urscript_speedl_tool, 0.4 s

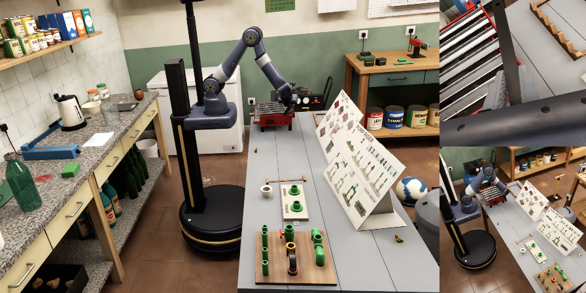R 366 738 1986, 30 67 68, 92 0 -40, 20. Base. Camera 914, -5 44 90, 99 10 0

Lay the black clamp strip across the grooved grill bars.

speedl(in_tool([0.132, -0.069, 0.178, 0.42, -0.01, -0.39]), a=5)
rq_move(255)
set_base([0.000, 0.000, 0.000])
